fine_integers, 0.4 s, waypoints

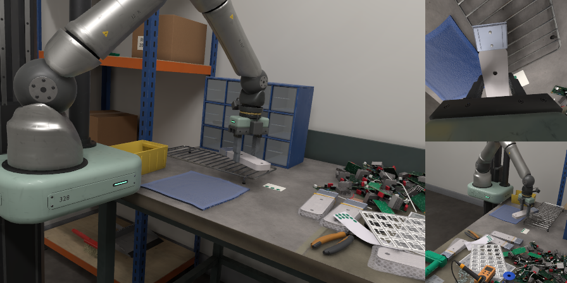R 258 481 83, 0 0 -100, 42 91 0, 52. Camera 721 -389 322, -55 81 -20, 82 57 9
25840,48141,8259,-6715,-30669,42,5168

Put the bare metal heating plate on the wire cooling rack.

18773,54626,8220,-1388,-31385,-62,4158
